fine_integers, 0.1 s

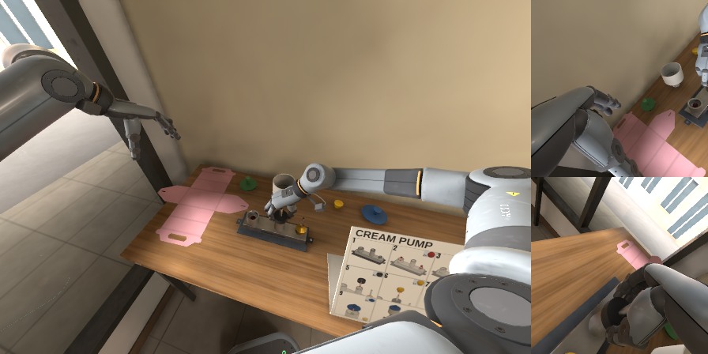R 484 -161 944, 0 0 -100, 26 97 0, 43, tips 14 16 123, 26 74 125, 6 77 124, -14 43 56. L 602 177 1235, 0 0 -100, -71 70 -1, 96, tips 17 13 122, 29 -106 123, 6 -107 125, -18 -107 121. Base. Camera 130 -18 1503, 71 -17 -69, -23 -97 0
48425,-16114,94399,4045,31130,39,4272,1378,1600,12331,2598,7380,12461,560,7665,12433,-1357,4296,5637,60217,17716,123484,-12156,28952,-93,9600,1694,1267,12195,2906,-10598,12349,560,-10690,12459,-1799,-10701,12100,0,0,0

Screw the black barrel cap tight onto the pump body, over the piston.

48454,-16235,94279,4224,31090,-52,2824,2035,4303,11732,2514,6354,12262,560,6387,12114,-1341,4252,5674,60253,17646,123481,-12156,28949,-82,9600,1694,1267,12195,2906,-10598,12349,560,-10690,12459,-1799,-10701,12100,-2,0,0
